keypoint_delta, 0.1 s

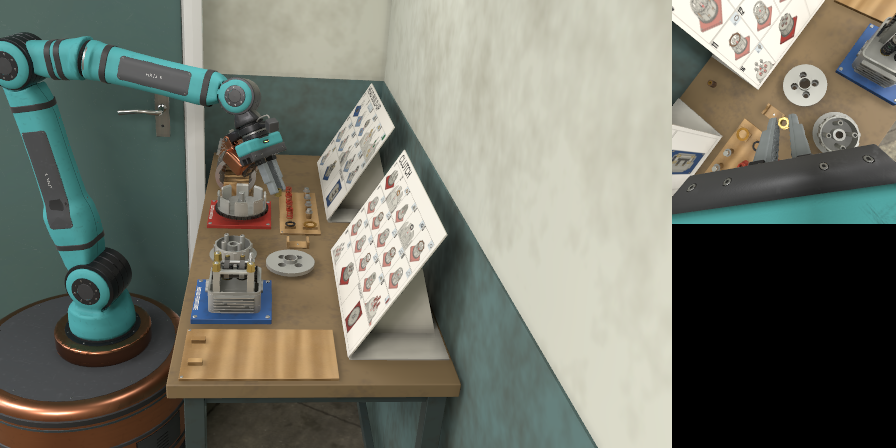R -96 630 1476, 42 85 -32, -61 1 -79, 15. Camera 776, 3 44 90, 100 -7 0

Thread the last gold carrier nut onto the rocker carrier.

R493491421483500474497500501
